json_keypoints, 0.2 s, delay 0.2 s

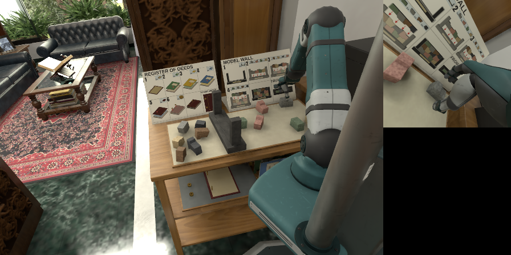R 530 -439 114, 1 -22 -97, 84 -52 13, 67, tips 15 6 124, 24 88 126, 6 88 126. Base. Camera -159 495 733, 72 -37 -59, -52 -85 -11
{"arm": {"points": [529.2, -412.6, 230.8, 493.6, -416.8, 108.3, 567.0, -461.9, 119.4], "thumb": [14.7, 5.8, 124.5], "index": [24.1, 87.6, 125.9], "middle": [6.2, 87.7, 125.8]}, "base": [0.0, 0.0, 0.000]}

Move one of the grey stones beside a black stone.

{"arm": {"points": [562.8, -466.9, 205.6, 513.4, -466.1, 87.8, 589.0, -509.6, 88.1], "thumb": [14.7, 5.6, 124.5], "index": [24.1, 88.1, 125.9]}, "base": [0.1, 0.0, 0.000]}
